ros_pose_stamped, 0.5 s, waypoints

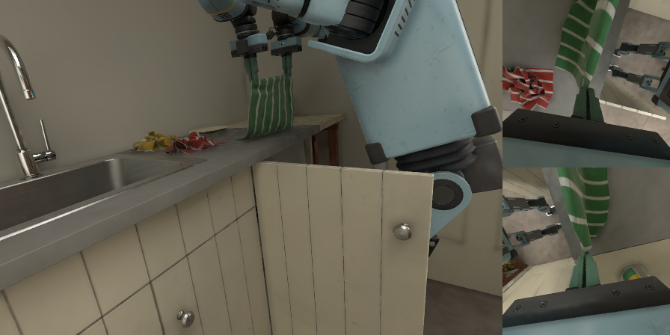R 381 -153 1129, 1 2 -100, 100 -4 1, 3. L 389 85 1115, 0 -9 -100, -100 2 0, 3. Base. Camera -90 838 1064, 56 -79 -26, -83 -55 -12
right_pose: {position: {x: 0.3812, y: -0.1532, z: 1.1291}, orientation: {x: -0.719, y: -0.694, z: -0.011, w: 0.004}}
right_gripper: {position: 0.0026}
left_pose: {position: {x: 0.3887, y: 0.0846, z: 1.1151}, orientation: {x: 0.700, y: -0.712, z: 0.032, w: 0.031}}
left_gripper: {position: 0.0028}
base: {forward: 0.0000, left: 0.0000, turn_left: 0.000}

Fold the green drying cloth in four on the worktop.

right_pose: {position: {x: 0.3698, y: -0.1505, z: 1.1119}, orientation: {x: -0.719, y: -0.695, z: -0.010, w: 0.005}}
right_gripper: {position: 0.0000}
left_pose: {position: {x: 0.3777, y: 0.0887, z: 1.1098}, orientation: {x: 0.701, y: -0.712, z: 0.031, w: 0.032}}
left_gripper: {position: 0.0054}
